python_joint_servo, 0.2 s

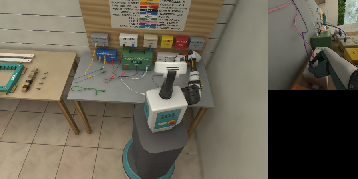R joints 39 31 66 72 -78 -112, 622 -375 921, 65 0 -76, 5 100 4, 2, tips 17 37 124, 16 62 126, 7 45 63, -10 43 56, -22 41 51. Torso joints 373. Base. Camera -541 298 2168, 59 -13 -80, -20 -98 1
arm.servo_j([0.682, 0.549, 1.151, 1.250, -1.354, -1.946])
arm.gripper.move(0.002)
arm.move_thumb(0.017, 0.037, 0.124)
arm.move_index(0.016, 0.062, 0.126)
arm.move_middle(0.007, 0.045, 0.063)
arm.move_ring(-0.010, 0.043, 0.056)
arm.move_little(-0.022, 0.041, 0.051)
torso.move(0.373)
base.move(0.000, 0.000, 0.000)

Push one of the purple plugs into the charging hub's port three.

arm.servo_j([0.681, 0.550, 1.151, 1.252, -1.354, -1.946])
arm.gripper.move(0.000)
arm.move_thumb(0.016, 0.066, 0.110)
arm.move_index(0.021, 0.029, 0.110)
arm.move_middle(0.007, 0.046, 0.063)
arm.move_ring(-0.010, 0.042, 0.056)
arm.move_little(-0.021, 0.041, 0.052)
